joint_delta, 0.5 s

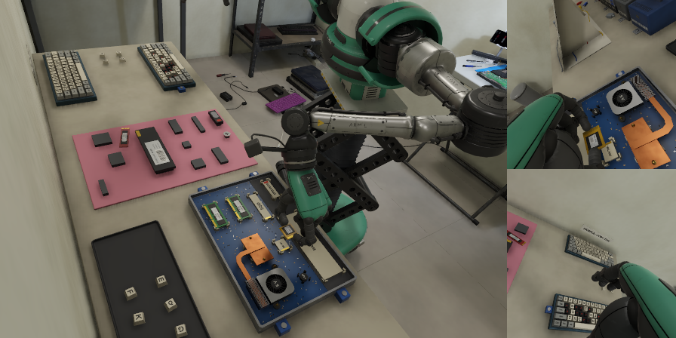R joints 108 41 -70 113 -109 99 -112, 490 -86 290, 0 0 -100, 100 0 0, 96, tips 15 -12 123, 21 106 124, 4 106 125, -13 107 122, -28 104 102. L joints 79 99 -79 117 59 -100 134, 353 545 70, 12 1 -99, 40 -91 4, 14, tips 17 -26 107, 17 -66 108, 6 -45 63, -10 -43 56, -22 -42 51. Torso joints 217. Base. Camera 568 937 620, -21 -71 -67, -98 16 14

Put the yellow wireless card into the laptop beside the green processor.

L468485473487479545531486t500494497i501506498m500500500r500500500l500500500 B500500500
